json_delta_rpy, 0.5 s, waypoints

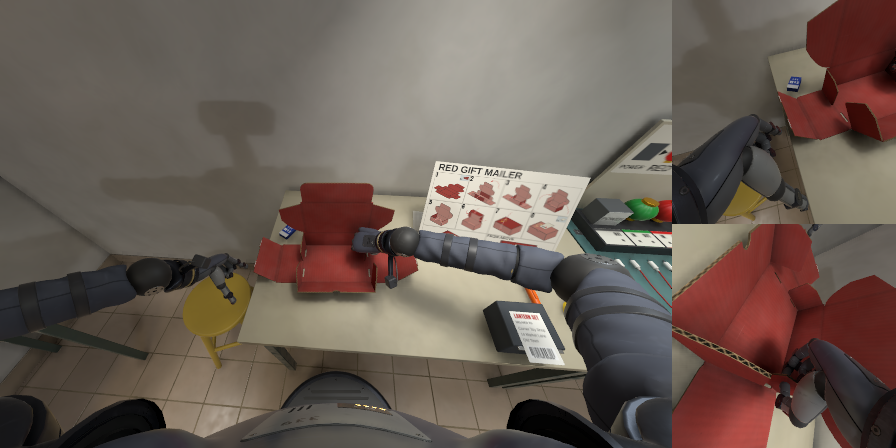R 541 -98 815, 45 -18 -87, 25 97 -7, 0, tips 16 36 105, 20 50 105, 7 45 59, -10 43 56, -22 42 51. L 407 276 853, -13 -43 -89, -99 -3 15, 70, tips 15 12 123, 15 -103 125, 6 -43 74, -10 -40 66, -21 -39 60. Base. Head 0 50. Camera 122 1 1442, 64 0 -76, 0 -100 0

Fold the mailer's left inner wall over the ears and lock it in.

{"right": {"position": {"x": -1.7, "y": -4.8, "z": -20.1}, "rotation": {"roll": -0.3, "pitch": 1.2, "yaw": -0.2}, "thumb": {"thumb_x": 5.0, "thumb_y": 20.4, "thumb_z": -11.9}, "index": {"index_x": 3.3, "index_y": -15.7, "index_z": -11.6}, "middle": {"middle_x": -0.1, "middle_y": -0.5, "middle_z": 3.8}, "ring": {"ring_x": -0.2, "ring_y": -0.6, "ring_z": -0.4}, "little": {"little_x": 0.6, "little_y": -0.8, "little_z": 0.3}}, "left": {"position": {"x": 3.0, "y": -4.1, "z": -10.3}, "rotation": {"roll": -1.7, "pitch": 1.1, "yaw": 3.2}, "thumb": {"thumb_x": 0.1, "thumb_y": 0.1, "thumb_z": 0.0}, "index": {"index_x": 0.0, "index_y": -3.1, "index_z": -1.2}, "middle": {"middle_x": 0.0, "middle_y": 0.0, "middle_z": 0.1}, "ring": {"ring_x": -0.1, "ring_y": 0.7, "ring_z": -0.3}, "little": {"little_x": -0.2, "little_y": 0.0, "little_z": 0.5}}, "head": {"pan": 0.1, "tilt": -0.1}}
